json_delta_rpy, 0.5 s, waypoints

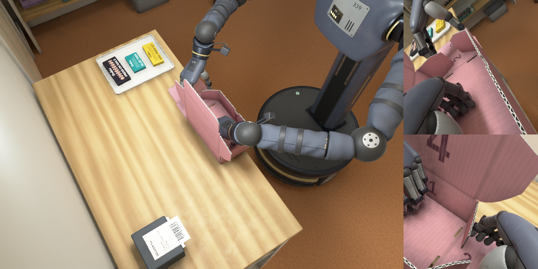R 570 -131 822, -7 30 -95, 97 24 0, 75, tips 15 2 125, 21 92 126, 4 92 125, -12 93 122, -28 94 108. L 575 51 797, 1 -1 -100, -8 100 -1, 50, tips 15 -14 124, 21 -79 125, 4 -79 125, -12 -80 121, -28 -82 109. Base. Camera 938 506 1891, -24 -41 -88, -86 52 -1

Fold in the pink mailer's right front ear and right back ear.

{"right": {"position": {"x": 8.9, "y": 41.2, "z": -8.4}, "rotation": {"roll": -0.5, "pitch": -0.2, "yaw": -10.9}, "grip": 0.79, "thumb": {"thumb_x": 0.4, "thumb_y": 0.0, "thumb_z": 0.0}, "index": {"index_x": 0.3, "index_y": 0.6, "index_z": 0.0}, "middle": {"middle_x": 0.5, "middle_y": -0.2, "middle_z": 0.0}, "ring": {"ring_x": 0.0, "ring_y": -0.1, "ring_z": 0.0}, "little": {"little_x": -0.7, "little_y": 0.0, "little_z": 0.0}}, "left": {"position": {"x": -0.2, "y": 0.5, "z": -17.9}, "rotation": {"roll": -1.2, "pitch": 0.3, "yaw": -0.3}, "grip": 0.37, "thumb": {"thumb_x": -3.6, "thumb_y": -9.9, "thumb_z": -0.7}, "index": {"index_x": 0.1, "index_y": 0.3, "index_z": 0.1}, "ring": {"ring_x": 0.1, "ring_y": 0.6, "ring_z": -0.1}, "little": {"little_x": 0.1, "little_y": -0.2, "little_z": 0.1}}}
